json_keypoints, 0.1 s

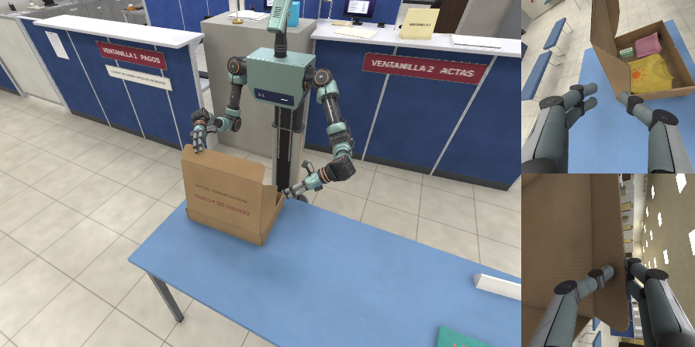R 634 -118 412, 82 55 -18, 21 1 98, 0, tips 0 -1 141, 12 18 150, -12 10 147. L 629 303 350, 29 -74 -61, -91 0 -42, 30, tips 0 24 146, 12 -23 147, -12 -23 147. Base. Camera 1334 559 1122, -65 -35 -67, -46 89 -2
{"right": {"points": [535.6, -183.4, 433.8, 631.4, -117.6, 402.6, 635.6, -117.5, 422.1], "thumb": [0.0, -1.0, 140.9], "index": [11.5, 18.3, 149.5], "middle": [-11.5, 10.0, 147.4]}, "left": {"points": [594.8, 392.3, 423.3, 606.2, 303.4, 339.6, 651.9, 303.5, 360.9], "thumb": [0.0, 24.4, 145.9], "index": [11.5, -22.9, 147.0], "middle": [-11.5, -23.3, 146.8]}, "base": [0.0, 0.0, 0.000]}

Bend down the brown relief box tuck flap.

{"right": {"points": [531.8, -183.7, 422.3, 630.2, -117.5, 401.4, 632.4, -117.5, 421.3], "thumb": [0.0, 12.3, 133.7], "index": [11.5, -7.0, 138.2], "middle": [-11.5, -7.7, 138.5]}, "left": {"points": [594.5, 392.6, 423.1, 606.0, 303.6, 339.5, 651.5, 303.8, 360.7], "thumb": [0.0, 24.1, 145.2], "index": [11.5, -23.5, 146.5], "middle": [-11.5, -23.7, 146.3]}, "base": [0.2, 0.0, 0.000]}
